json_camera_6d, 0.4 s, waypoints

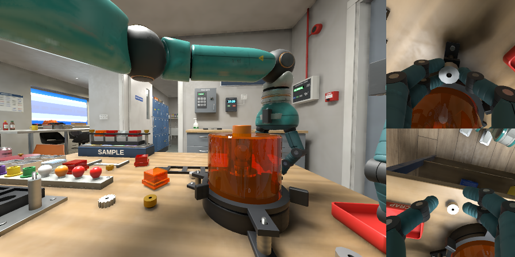R 185 71 83, 2 100 3, -99 2 -15, 31, tips 0 -25 146, 12 23 146, -12 23 146. L 196 89 309, 1 100 2, 51 2 -86, 15, tips 0 17 145, 12 -15 146, -12 -15 146. Base. Camera 163, 0 -100 -3
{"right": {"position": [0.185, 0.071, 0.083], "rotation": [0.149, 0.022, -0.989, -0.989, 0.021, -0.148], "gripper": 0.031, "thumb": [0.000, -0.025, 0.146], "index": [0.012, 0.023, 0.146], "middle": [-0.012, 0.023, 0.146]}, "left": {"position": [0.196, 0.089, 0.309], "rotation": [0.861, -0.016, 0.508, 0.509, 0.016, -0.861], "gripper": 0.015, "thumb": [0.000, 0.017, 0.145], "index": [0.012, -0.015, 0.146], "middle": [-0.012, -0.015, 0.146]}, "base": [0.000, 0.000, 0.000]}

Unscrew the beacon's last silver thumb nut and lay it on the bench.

{"right": {"position": [0.185, 0.071, 0.083], "rotation": [0.149, 0.022, -0.989, -0.989, 0.021, -0.148], "gripper": 0.031, "thumb": [0.000, -0.025, 0.146], "index": [0.012, 0.023, 0.146], "middle": [-0.012, 0.023, 0.146]}, "left": {"position": [0.197, 0.087, 0.309], "rotation": [0.701, -0.019, 0.713, 0.713, 0.013, -0.701], "gripper": 0.001, "thumb": [0.000, 0.005, 0.140], "index": [0.012, -0.006, 0.142], "middle": [-0.012, -0.008, 0.144]}, "base": [-0.001, 0.000, 0.000]}
